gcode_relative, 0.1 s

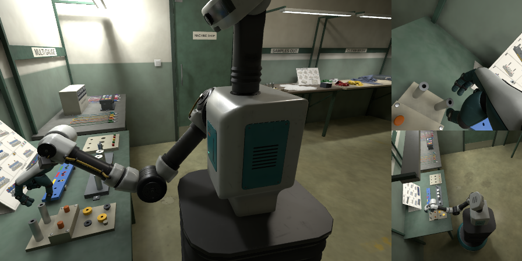R 608 -167 110, 0 0 -100, 99 13 0, 34, tips 15 22 124, 23 72 125, 6 71 125, -10 40 66, -22 39 60. Base. Camera 198 423 555, -16 -91 -38, -98 18 0

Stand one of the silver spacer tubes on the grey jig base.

G91 G1 X-0.2 Y0.3 Z-2.7 A0.0 B0.0 C0.0 S34.7
